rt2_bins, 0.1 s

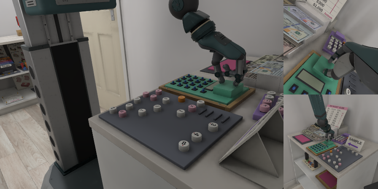R 631 178 831, 0 18 -98, 100 3 0, 12, tips 15 28 123, 16 66 125, 6 44 74. Camera 880 -347 1041, -70 59 -40, 67 74 -7

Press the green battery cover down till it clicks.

0 128 128 128 128 128 128 217 128 130 128 128 126 128 128 128 127
